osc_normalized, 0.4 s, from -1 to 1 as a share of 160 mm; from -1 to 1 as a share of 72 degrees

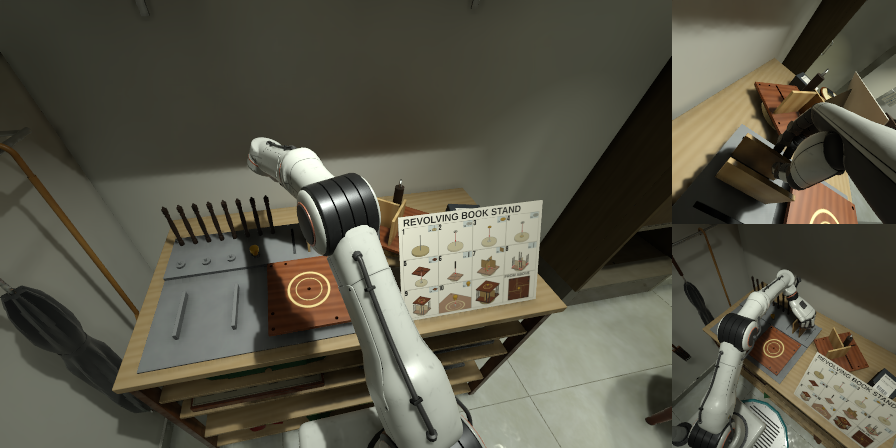R 729 53 943, -1 -2 -100, 0 -100 2, 14, tips 21 49 177, 34 85 178, 9 85 178, -14 57 94, -30 55 85. Base. Camera 24 141 1568, 72 -14 -67, -19 -98 0

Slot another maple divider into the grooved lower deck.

[-0.003, 0.001, -0.024, 0.000, 0.000, 0.000, 1.00, -0.001, 0.034, 0.000, 0.000, -0.039, 0.001, 0.000, -0.040, 0.001, 0.000, 0.000, 0.000, 0.000, 0.000, 0.000, 0.000, 0.000, 0.000]
